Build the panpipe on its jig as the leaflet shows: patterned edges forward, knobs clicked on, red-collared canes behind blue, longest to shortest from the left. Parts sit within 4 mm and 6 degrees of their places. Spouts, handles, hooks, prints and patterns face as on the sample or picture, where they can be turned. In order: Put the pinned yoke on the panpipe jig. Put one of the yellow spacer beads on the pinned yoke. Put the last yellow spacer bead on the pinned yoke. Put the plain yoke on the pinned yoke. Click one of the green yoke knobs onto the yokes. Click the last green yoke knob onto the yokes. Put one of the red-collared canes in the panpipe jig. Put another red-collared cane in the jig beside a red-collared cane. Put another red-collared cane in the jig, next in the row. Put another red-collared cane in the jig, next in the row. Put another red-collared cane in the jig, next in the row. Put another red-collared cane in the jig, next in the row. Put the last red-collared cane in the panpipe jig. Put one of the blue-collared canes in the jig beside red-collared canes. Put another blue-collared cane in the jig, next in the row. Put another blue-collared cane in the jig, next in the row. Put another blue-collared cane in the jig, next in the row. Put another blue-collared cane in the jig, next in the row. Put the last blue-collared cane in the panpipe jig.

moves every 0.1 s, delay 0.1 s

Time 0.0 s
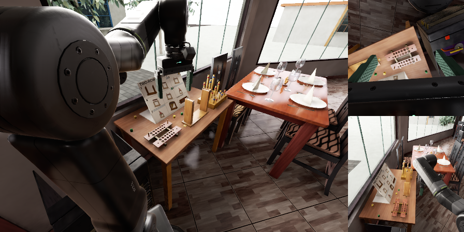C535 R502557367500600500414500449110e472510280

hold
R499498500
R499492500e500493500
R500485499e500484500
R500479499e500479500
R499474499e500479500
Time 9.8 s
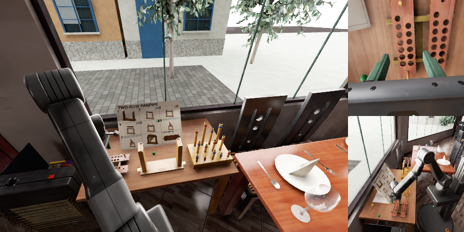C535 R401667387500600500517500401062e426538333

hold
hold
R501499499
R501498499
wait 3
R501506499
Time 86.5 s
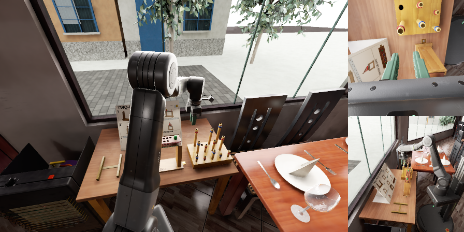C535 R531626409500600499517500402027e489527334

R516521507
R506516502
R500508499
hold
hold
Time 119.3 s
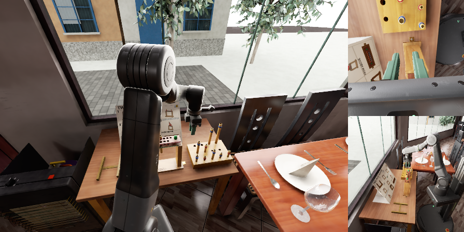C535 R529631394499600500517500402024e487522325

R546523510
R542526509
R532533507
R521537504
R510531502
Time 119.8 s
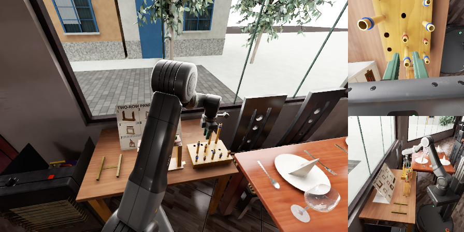C535 R550647399499600500517500402024e502533338

R503520500
R500509499
hold
R499500499
hold
R499500500
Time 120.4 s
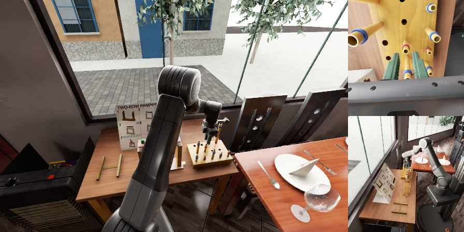C535 R552654399500600500517500402024e505538343

R499505500
R499511499
R499516499
R500517499
R499516499
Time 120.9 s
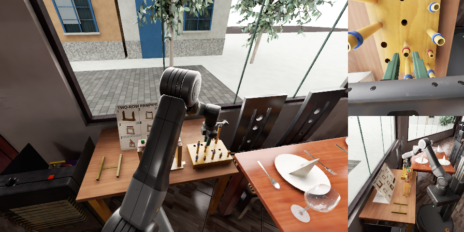C535 R552660399500600500517500402024e506540345

R499512499
R499506499
hold
hold
R500499499500500500485
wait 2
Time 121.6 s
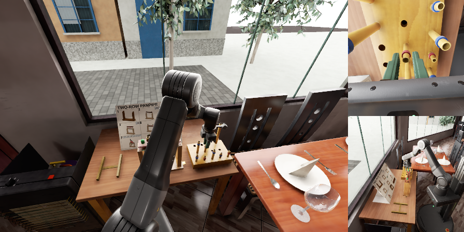C535 R552664399500600500517500402024e507543347

hold
hold
R499499499500500500495
hold
R499499499500500500504
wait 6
R500492499
R500483499
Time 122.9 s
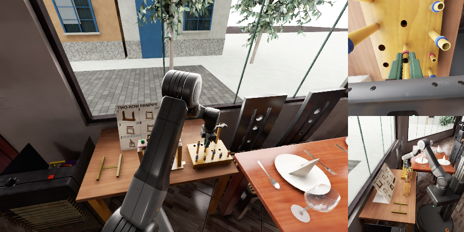C535 R552664399500600500517500402012e507543347

R500473499
R499467499
R498461499
R497457499
R493453498
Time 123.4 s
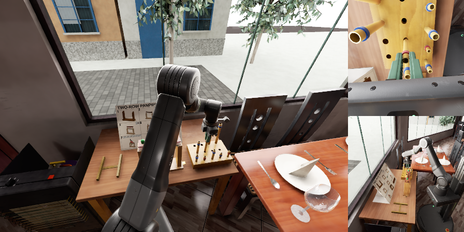C535 R552650399500600500517500402012e504536341

R488451496
R482451495
R476454493
R469458492
R464462491
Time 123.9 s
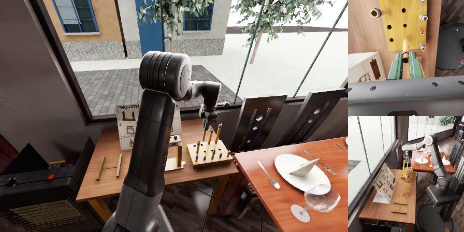C535 R544625397500600500517500402012e495526329

R460468489
R457472489
R455476488
R453478488
R453478488
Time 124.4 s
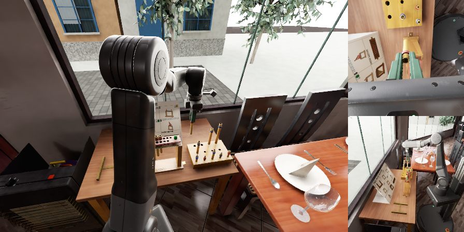C535 R523608392500600500517500402012e483517315

R453478488
R453479488
R454480488
R458489488
R464500490
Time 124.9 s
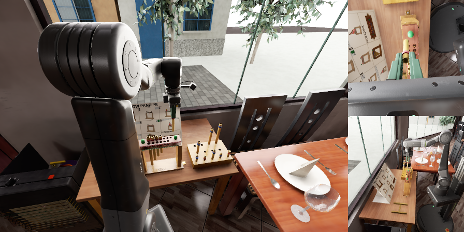C535 R498597386500600500517500402012e474512301

R478510495
R491514498
R498510499
hold
hold
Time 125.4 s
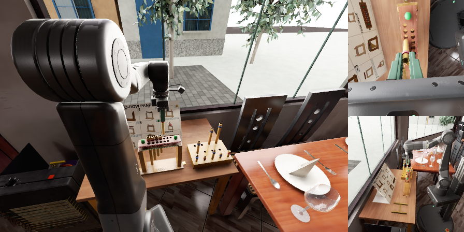C535 R488601384500600500517500402012e472511298

hold
R501507500
R501514500
R501517499
R500516499
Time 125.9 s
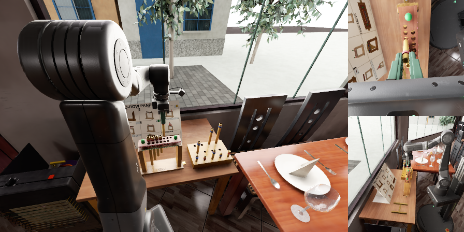C535 R488605384500600500517500402012e472512299

R500513499
R499509499
R499504499
hold
R500500499
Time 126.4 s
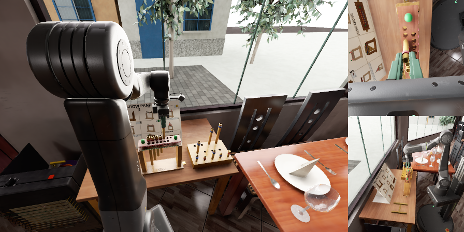C535 R488610384500600500517500402012e472512301

hold
R500500499
R500504499
R500508500
R499511500
R499512499
R499511499
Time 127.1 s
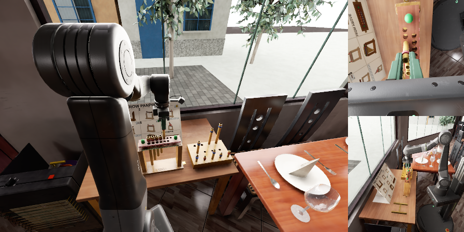C535 R488614384500600500517500402012e472512303

R500511499
R500512499
R500512499
R499511499
R499512499
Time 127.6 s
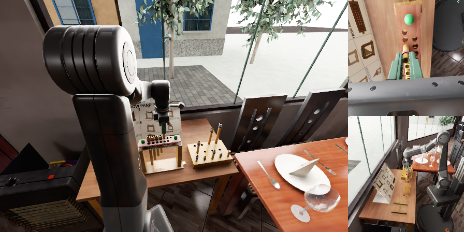C535 R488620384500600500517500402012e472513306

R499515499
R500517499
R500514499
R500510499500500500510
R500506499501500500506
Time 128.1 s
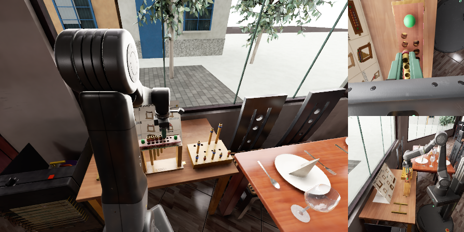C535 R488628383500600500517500402012e472515310

hold
R499499499500500500500
hold
hold
hold
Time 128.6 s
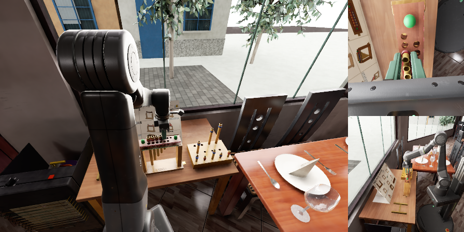C535 R488629383500600500517500402018e472515311

hold
R500491500
R502482500
R510474499
R520474500500500500505
R534488501
R545507502
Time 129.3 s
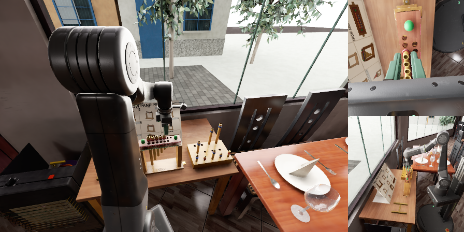C535 R492620384499600500517500402018e473514307

R550516503
R550517503
R550517502
R550517502
R550516503
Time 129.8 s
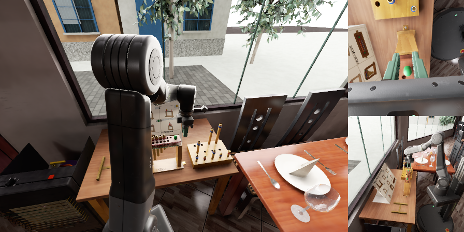C535 R518627386499600500517500402023e483517317

R549516503
R549517502
R549517502
R549517502
R549516502
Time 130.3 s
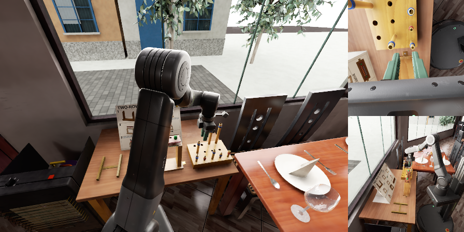C535 R545636387499600500517500402023e497525328

R549516502
R550516502
R549517502
R548518503
R541522502
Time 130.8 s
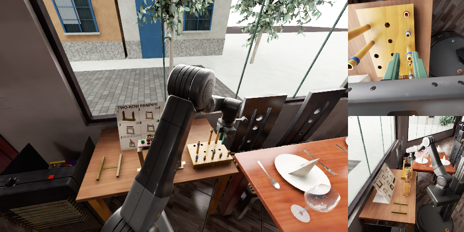C535 R572645389499600500517500402023e514537336

R532527501
R517525501
R506518500
R500508500
hold
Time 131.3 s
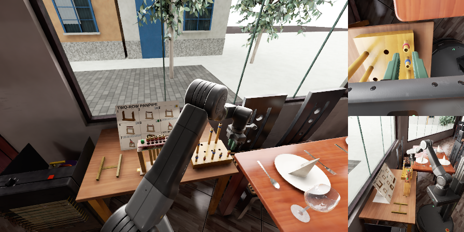C535 R586657390499600500517500402023e525549341

hold
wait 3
R498499499
hold
R499499500
hold
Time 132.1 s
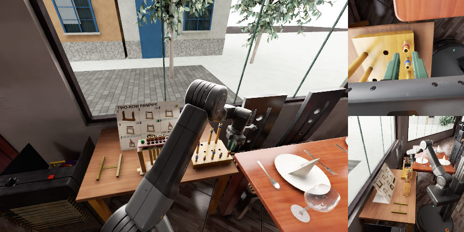C535 R586658390499600500517500402023e525549342

hold
R499506499
R499512499
R500517500
R500517500
R499516499
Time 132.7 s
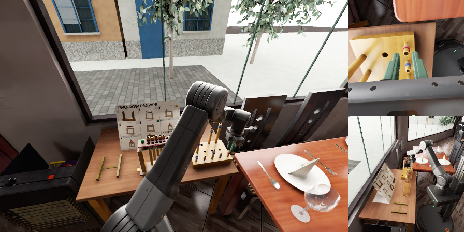C535 R586662390499600500517500402023e526551343

R499512499
R499506499
R499502499
hold
R500499500500500499485
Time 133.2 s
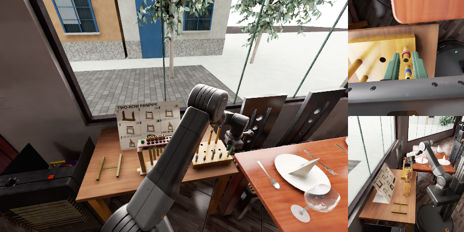C535 R586668390499600500517500402023e527554345

hold
hold
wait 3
R499500499500500500496
hold
R499499499501500500504
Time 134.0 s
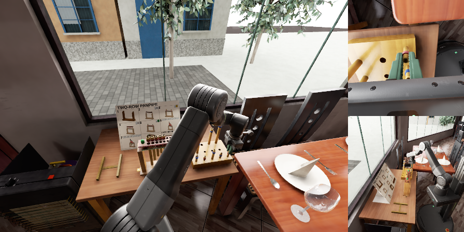C535 R586668390500600500517500402011e527554345

hold
R499499500500500500500
R499500500
hold
hold
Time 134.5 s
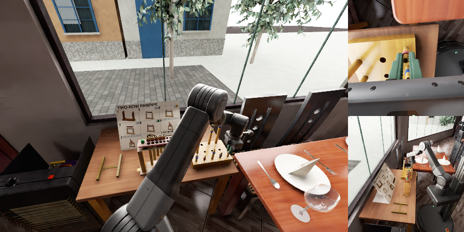C535 R586668390500600500517500402011e527554345

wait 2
R499491499
R499481499
R500471500
R499465500
R495459499
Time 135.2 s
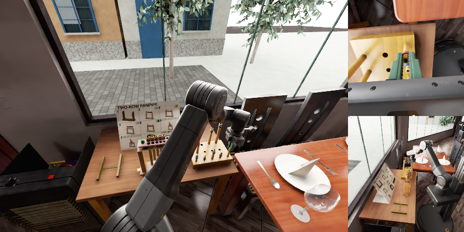C535 R586660390500600500517500402011e525550343

R490454499
R478456498
R466461497
R456467497
R452472497
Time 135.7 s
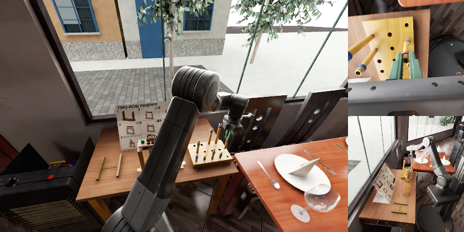C535 R575638389501600500517500402011e515537335

R450475497
R450475496
R450475496
R451475496
R451475497
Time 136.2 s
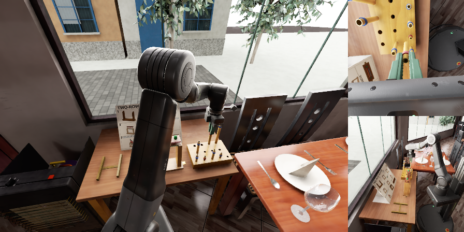C535 R551626388501600500517500402011e498524325

R450475496
R450475496
R450475496
R450475496
R450475497
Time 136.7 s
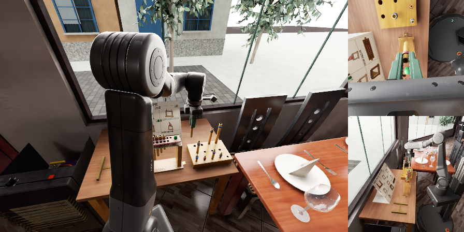C535 R522611386501600500517500402011e483516312

R451475497
R451477496
R453485496
R459495497
R475507498
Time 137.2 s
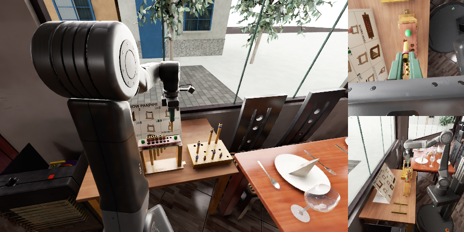C535 R499601385501600500517500402011e474512301

R490513499
R498510500
hold
R500500499
hold
hold
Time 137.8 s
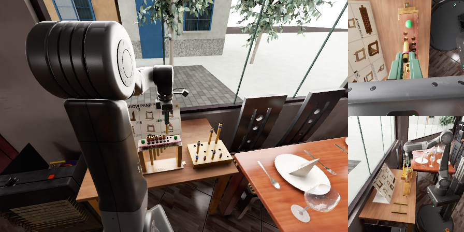C535 R492605384500600500517500402011e473512300

hold
R500500499
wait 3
R500507500
R501515500
R501518499
R500516499
R499512499
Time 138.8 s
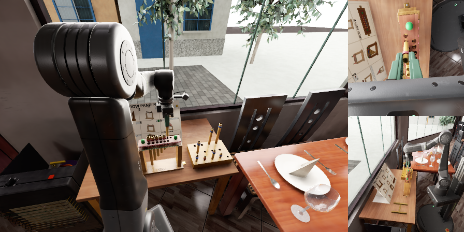C535 R493610384500600500517500402011e473512303

R499509499
hold
R500501499
hold
hold
R500504499
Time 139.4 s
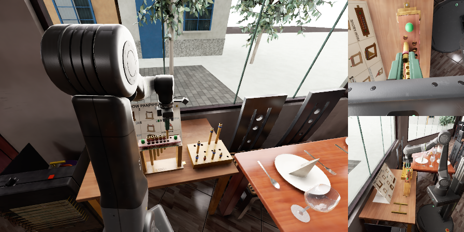C535 R493614384500600500517500402011e473513304

R500509499
R499511500
R499511500
R499512499
R500512499
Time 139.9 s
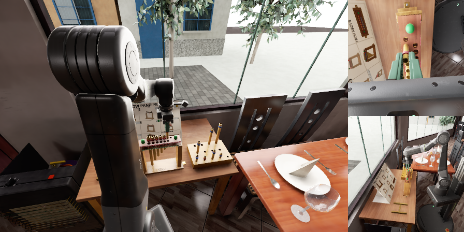C535 R493619385500600500517500402011e473513307

R500512499
R500512499
R499511499
R499511499
R500511499
